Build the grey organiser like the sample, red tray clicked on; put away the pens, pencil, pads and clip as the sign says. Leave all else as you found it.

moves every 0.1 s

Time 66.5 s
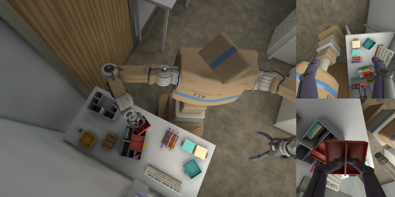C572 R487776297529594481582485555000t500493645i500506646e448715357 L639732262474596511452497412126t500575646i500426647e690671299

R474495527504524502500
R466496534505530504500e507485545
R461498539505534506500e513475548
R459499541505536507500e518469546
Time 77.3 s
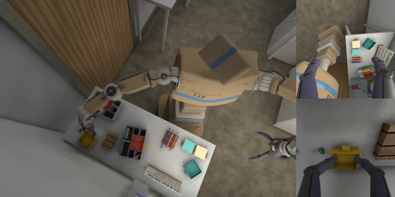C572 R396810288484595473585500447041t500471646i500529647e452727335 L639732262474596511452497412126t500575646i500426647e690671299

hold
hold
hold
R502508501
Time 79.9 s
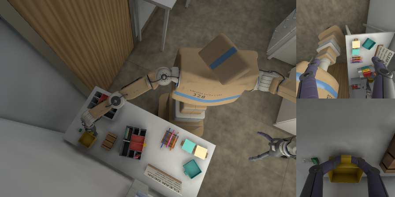C572 R396822288484595473585500447019t500483645i500518646e456735327 L639732262474596511452497412126t500575646i500426647e690671299

hold
Rt500539473
hold
hold
R503488502
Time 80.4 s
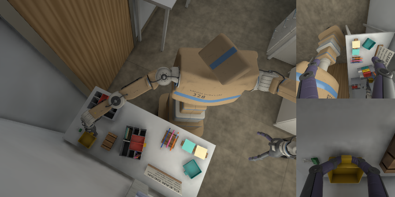C572 R396822288484595473585500447018t500484644i500519646e456735327 L639732262474596511452497412126t500575646i500426647e690671299

R503477502e489484518
R502465502e486476523
R503456502
R503449502
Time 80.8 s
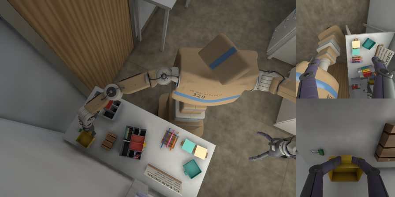C572 R396809288483595474585500447018t500484644i500519646e451726336 L639732262474596511452497412126t500575646i500426647e691671299

R503448502
R503452501
R503459501
R503470501
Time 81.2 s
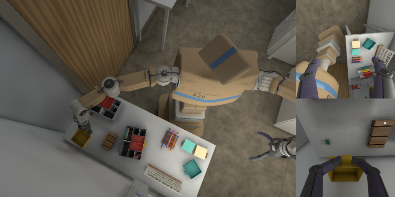C572 R396791288483595473585500447018t500484644i500519646e450717339 L639732262474596511452497412126t500575646i500426647e690671299

R503479501
R502489501
hold
hold
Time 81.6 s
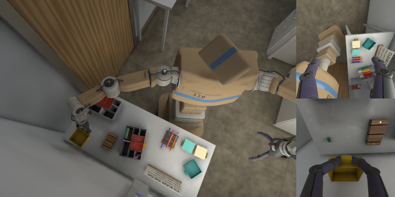C572 R396784288484595473585500447018t500484644i500519646e450715337 L639732262474596511452497412126t500575646i500426647e690671299

R502498501
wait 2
R502498500
Rt500538474i500445452
hold
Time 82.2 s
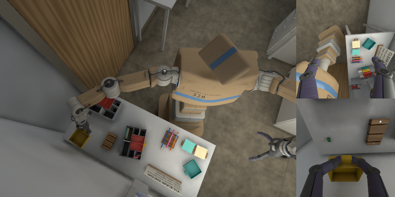C572 R396784288484595473585500447018t500484644i500519646e450715337 L639732262474596511452497412126t500575646i500426647e691671299

hold
B499501496
B498506485
B496512469
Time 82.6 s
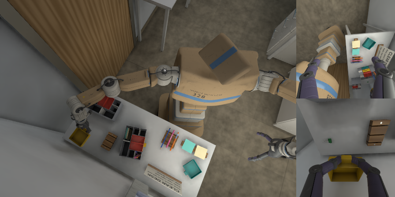C572 R396784291483595474584500445018t500484644i500519646e451715340 L638732261474596511451497413126t500575646i500426647e690671297

B494519453
B493523441
B492526434
B492528430
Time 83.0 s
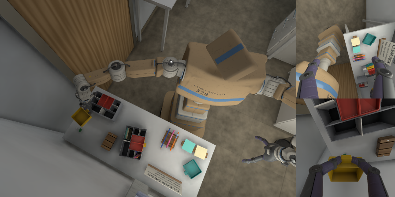C572 R397784327479595477574500432018t500484644i500519646e459715365 L632732257476596515437497422126t500575646i500426647e689671284

B492527431
B492525436
B493520448
B495516459
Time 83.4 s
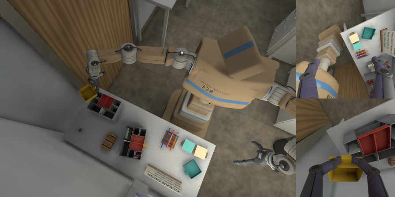C572 R406784365475595481560500420018t500484644i500519646e474715392 L623732254479596520424497435126t500575646i500426647e684671269

B497509476
hold
hold
hold
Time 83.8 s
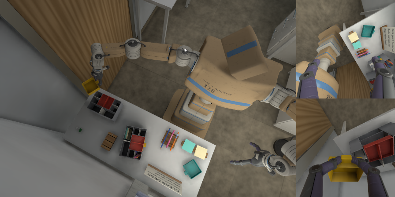C572 R409784374474595482556500417018t500484644i500519646e478715397 L621732253480596520421497439126t500575646i500426647e682671266

hold
hold
R509500503501498503500
R515501506502496505500
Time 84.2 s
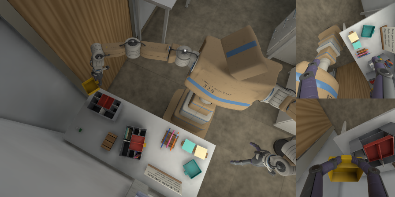C572 R409784374474595482557500418018t500484644i500519646e479716401 L621732253480596520421497439126t500575646i500426647e683671266

R519500508502495506500
R524501510503492507500
R535504514504488508500
R545509518503484507500
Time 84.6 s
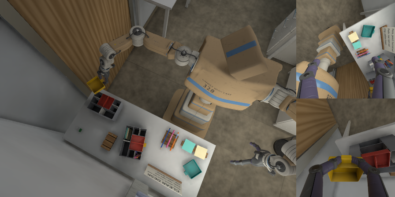C572 R419786379465592484565512425018t500484644i500519646e486714421 L621732253480596520421497439126t500575646i500426647e683671266

R550516520501481504500
R547524517498479500500
R538535511494479496500
R527542504491482493500
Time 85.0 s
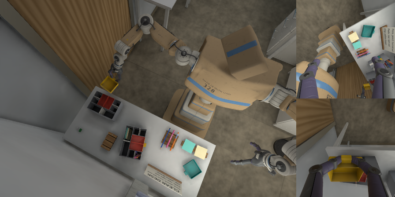C572 R437797385470591473583512446018t500484644i500519646e497710436 L621732253480596520421497439126t500575646i500426647e682671266

R514542496490485493500e494515496
R504533490491490496500e488515488
R498519487494495499500e489512489
R498508490497498500500e492506490
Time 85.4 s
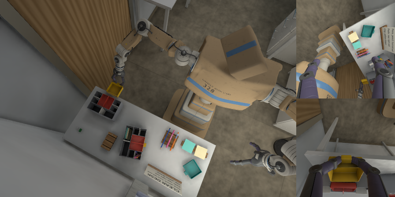C572 R441811381481589458591500459018t500484644i500519646e494715433 L621732253480596520421497439126t500575646i500426647e682671266

R499502494
R500499499499500501500
hold
hold
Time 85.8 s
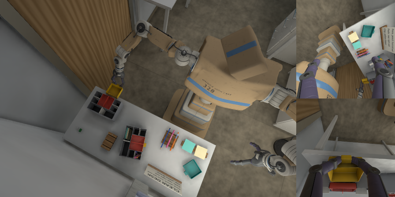C572 R440812380481588457591500459018t500484644i500519646e493716432 L621732253480596520421497439126t500575646i500426647e682671266

R497499499500500499500t500538475i500445451
R494500498499499497500
R495499498
R498498498
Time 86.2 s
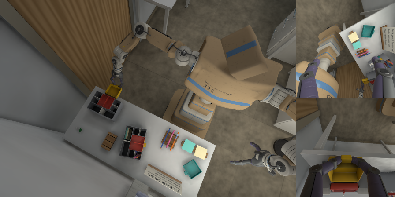C572 R438813379484588456592497460018t500484644i500519646e491717429 L621732253480596520421497439126t500575646i500426647e682671266

R499498496
R498498494 L502499501
R499500495
R500502498
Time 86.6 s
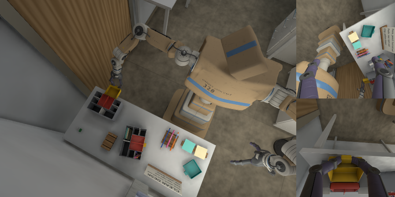C572 R437813377484588456592497460018t500484644i500519646e490717428 L621732253480596520421497439126t500575646i500426647e682671266

R501501500
R501498499500500500500
R499495496502500499500
R498494494504500498500
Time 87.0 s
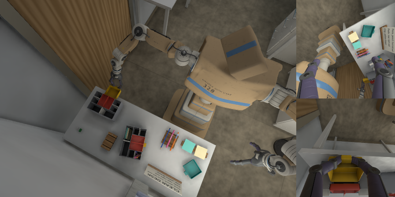C572 R436813376484589457592497460018t500484644i500519646e489717426 L621732253480596520421497439126t500575646i500426647e682671266

R499495496
hold
hold
R502498500
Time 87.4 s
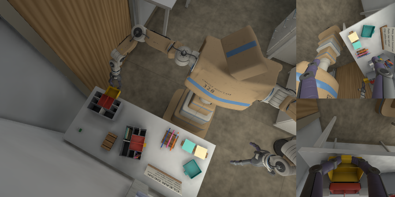C572 R436813375486590459592497460018t500484644i500519646e488717425 L621732253480596520421497439126t500575646i500426647e682671266

R501497499501500500500
R498493493504500498500
R494490485507500497500
R490491475505500498500
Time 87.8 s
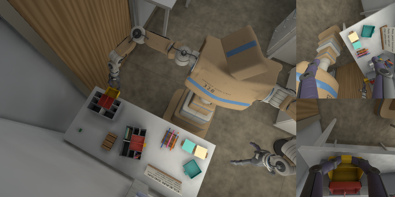C572 R434811372488593464592497460018t500484644i500519646e486718421 L621732253480596520421497439126t500575646i500426647e682671266

R487495469502500499500
R488497470
R489497473
R493497481
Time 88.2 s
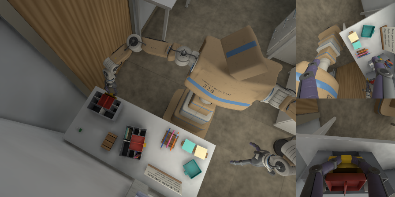C572 R429810359489593466592496460018t500484644i500519646e481720409 L621732253480596520421497439126t500575646i500426647e682671266

R496497487
R498497494
hold
hold
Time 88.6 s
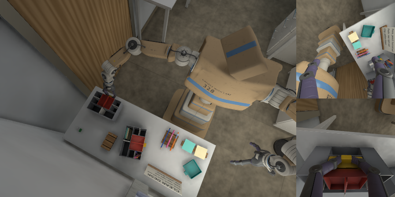C572 R427810356489593466592496460018t500484644i500519646e480721405 L621732253480596520421497439126t500575646i500426647e683671266

hold
hold
R501497501
R500497502
hold
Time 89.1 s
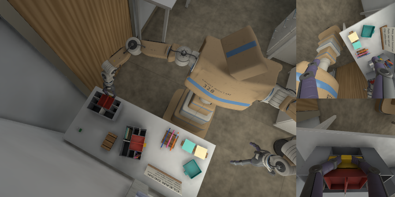C572 R427810356489593466592496460018t500484644i500519646e480721405 L621732253480596520421497439126t500575646i500426647e683671266

hold
Rt500538476i500445450
hold
R502498500t500521491i500465481
Rt500500499i500499500
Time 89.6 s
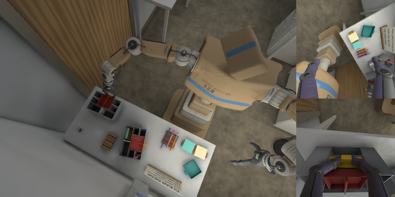C572 R427810356489593466592497460019t500483645i500519646e480721405 L621732253480596520421497439126t500575646i500426647e683671266

Rt500498500i500502500
Rt500497500i500504500
Rt500495500i500505500
Rt500493501i500505500
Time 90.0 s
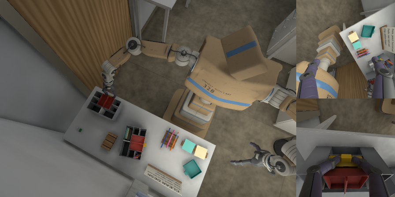C572 R427810356489593466592496460030t500478645i500524646e480721405 L621732253480596520421497439126t500575646i500426647e683671266

Rt500495501i500503500
hold
hold
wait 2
Re500506497
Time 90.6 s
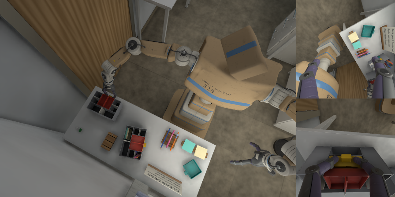C572 R427810356489593466592496460035t500474646i500526646e480721405 L621732253480596520421497439126t500575646i500426647e683671266

Rt500499500
Re500508498
hold
Re500508498
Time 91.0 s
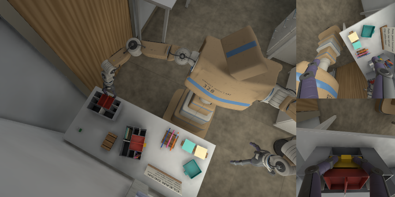C572 R427810356489593466592496460036t500473646i500526646e480724405 L621732253480596520421497439126t500575646i500426647e683671266

hold
Re500510497
Re501512497
hold
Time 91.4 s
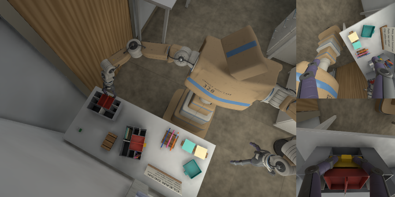C572 R427810356489593466592496460036t500473646i500526646e480727405 L621732253480596520421497439126t500575646i500426647e683671266

Re501511497
Re501513496
R503495504e503511500
R505485511
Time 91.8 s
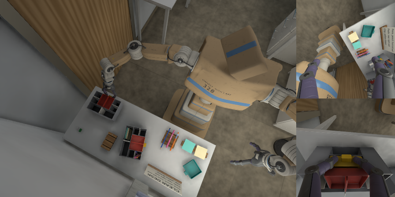C572 R427809357489593466591496460036t500473646i500526646e481731405 L621732253480596520421497439126t500575646i500426647e683671266

R508472516
R507454513500500501500e503446521
R508443507e504438512
R508440504e506446506
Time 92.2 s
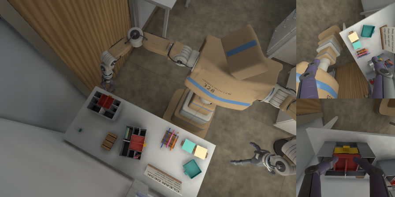C572 R429790361488593467592498460036t500473646i500526646e482711413 L621732253480596520421497439126t500575646i500426647e683671266

R506448502e506465501
R503459502e504474497
R502473502
R502487501
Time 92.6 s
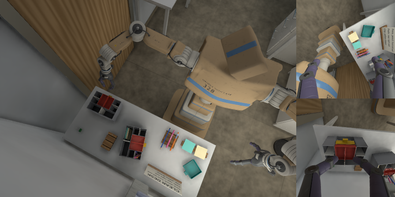C572 R429775362488593466592497460036t500473646i500526646e485699414 L621732253480596520421497439126t500575646i500426647e682671266

R502495501
hold
R502498501
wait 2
R503498501
